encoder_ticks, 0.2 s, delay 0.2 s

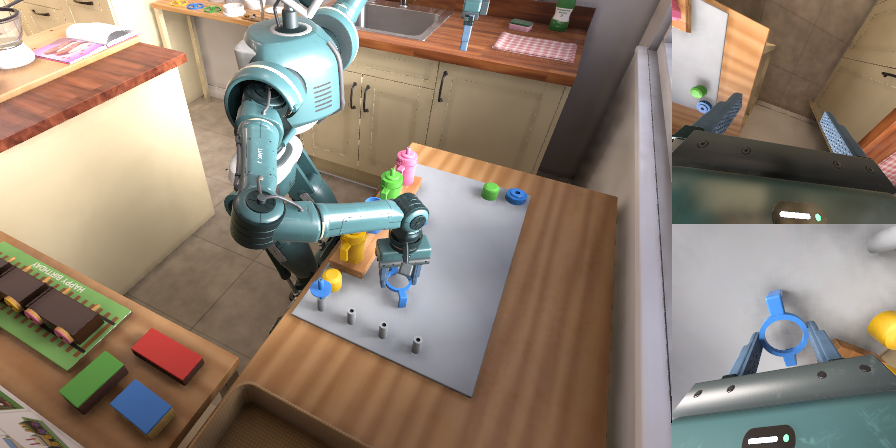R joints 70 70 -87 109 -101 78 105, 405 -339 44, 0 0 -100, -91 -42 0, 61. L joints -21 126 27 89 123 -92 14, 430 416 341, 0 0 -100, 0 100 0, 110. Torso joints 364. Base. Camera 454 -975 791, -22 70 -68, 95 31 0
2850,2843,1062,3288,895,2934,3244,61,1803,3482,2356,3058,3449,1006,2213,110,364,0,0,2048

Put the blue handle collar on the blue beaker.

2884,2840,1084,3322,920,2988,3179,56,1803,3481,2356,3058,3449,1006,2213,110,364,0,0,2048
